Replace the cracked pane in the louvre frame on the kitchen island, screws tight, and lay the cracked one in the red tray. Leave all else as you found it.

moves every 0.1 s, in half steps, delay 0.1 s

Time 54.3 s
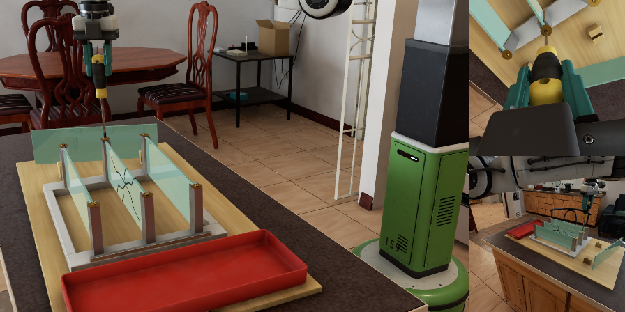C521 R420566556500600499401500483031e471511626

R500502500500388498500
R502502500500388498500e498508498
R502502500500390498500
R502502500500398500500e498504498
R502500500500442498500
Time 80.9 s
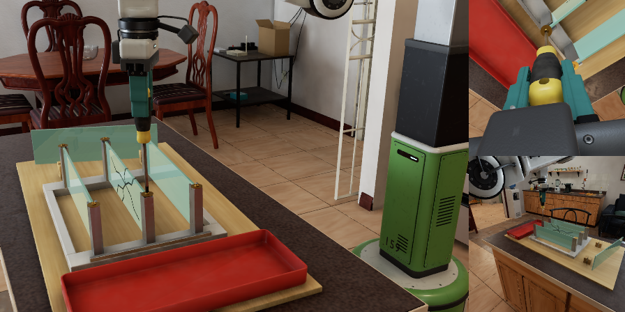C521 R457566476499600500493499600031e469495560

R500502500500384500500
R500502500500384502500
R500502500500384500500e493524507
R500502500500384500500e495516505
R500502500500384500500
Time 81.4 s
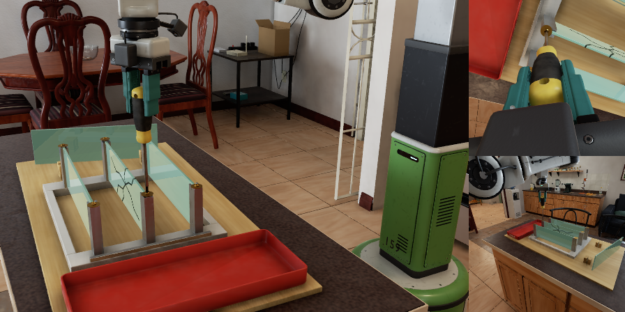C521 R457566476499600499410500544031e467501562

R500502500498384502500e495516507
R500502500498384500500
R500502500500382500500e496520499
R500502500500382502500e497514504
R502502500498384502500
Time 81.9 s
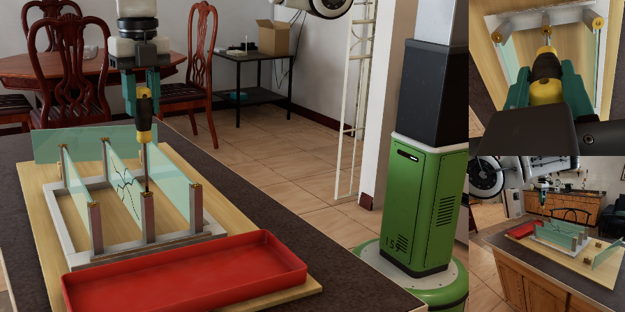C521 R457566476500600499417500444031e466505562

R500502500498384500500e497516504
R500502500500384500500
R500502500500384500500e498516498
R500502500498384500500e498512500
R500502502498384500500
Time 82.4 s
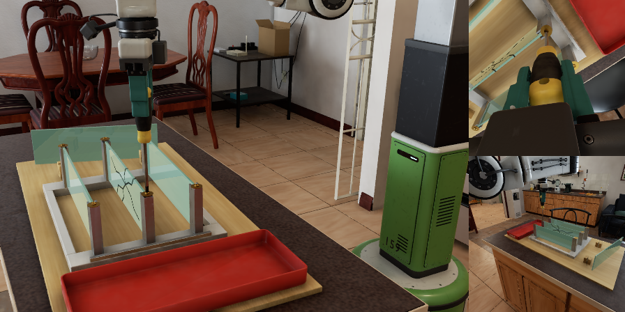C521 R457566476501600500506500400031e466508562

R500502500498392500500e498512498
R500502500500430500500
R500502500500472500500
hold
hold
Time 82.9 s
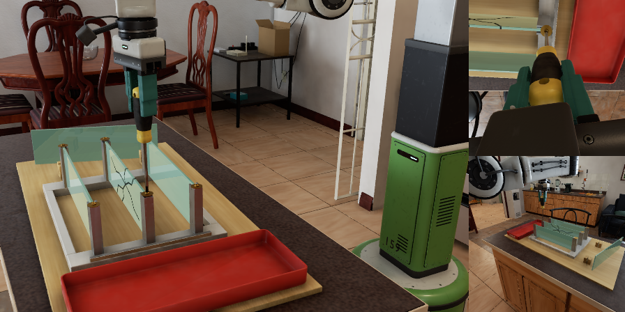C521 R457566476501600501563500423031e466510561

R502494500498514500500
R502488500498536500500
R500488500500568500500e502486502
R500494500500598500500e502482502
R500498500500612500500
